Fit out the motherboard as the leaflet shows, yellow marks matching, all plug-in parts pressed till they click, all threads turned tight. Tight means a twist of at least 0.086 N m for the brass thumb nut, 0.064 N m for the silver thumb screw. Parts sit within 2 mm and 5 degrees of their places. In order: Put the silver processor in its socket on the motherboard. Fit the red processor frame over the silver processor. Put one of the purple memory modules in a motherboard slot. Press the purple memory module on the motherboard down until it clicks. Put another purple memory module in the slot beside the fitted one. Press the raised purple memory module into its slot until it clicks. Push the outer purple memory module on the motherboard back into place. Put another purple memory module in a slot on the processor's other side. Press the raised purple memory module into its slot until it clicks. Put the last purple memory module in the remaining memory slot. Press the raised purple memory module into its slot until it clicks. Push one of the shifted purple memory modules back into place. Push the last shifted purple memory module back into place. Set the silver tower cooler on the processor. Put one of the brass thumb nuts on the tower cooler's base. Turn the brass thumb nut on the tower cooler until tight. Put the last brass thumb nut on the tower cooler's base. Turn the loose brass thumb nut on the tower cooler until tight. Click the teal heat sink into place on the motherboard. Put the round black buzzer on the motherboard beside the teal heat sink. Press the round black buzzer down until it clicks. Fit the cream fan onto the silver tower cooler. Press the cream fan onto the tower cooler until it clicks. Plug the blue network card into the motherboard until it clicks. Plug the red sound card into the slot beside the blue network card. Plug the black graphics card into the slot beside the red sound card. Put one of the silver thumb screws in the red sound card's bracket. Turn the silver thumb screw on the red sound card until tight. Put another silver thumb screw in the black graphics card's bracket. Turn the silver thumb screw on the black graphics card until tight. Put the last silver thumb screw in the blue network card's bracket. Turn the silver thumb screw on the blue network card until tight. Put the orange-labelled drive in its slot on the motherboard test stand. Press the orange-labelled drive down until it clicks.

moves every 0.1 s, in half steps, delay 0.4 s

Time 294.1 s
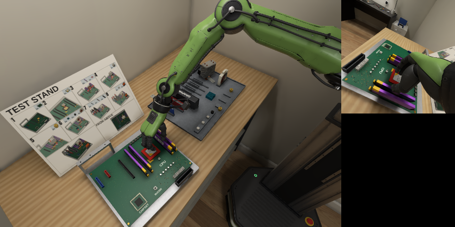C551 R484665348511599490428500430037t515520625i524572625m507572625r490540566e541568395

hold
hold
hold
hold
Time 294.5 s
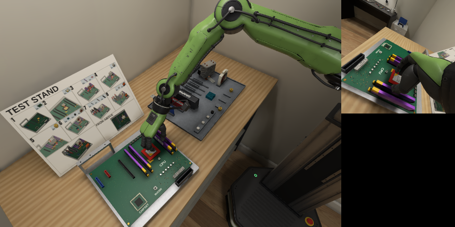C551 R484665347510599491428501430037t515520624i524572625m507572625r490540566e540567394

Rt499501501
hold
R500500502
R500498502498500498500
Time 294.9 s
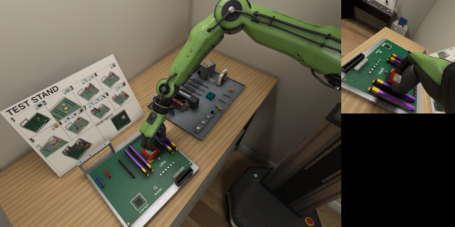C551 R484665347510599491428501430035t515522624i524572625m507572625r490540566e540567394

R500496502496500498500
R500488502494498496500t500499500
R500482502492498494500
R500474500490498490500
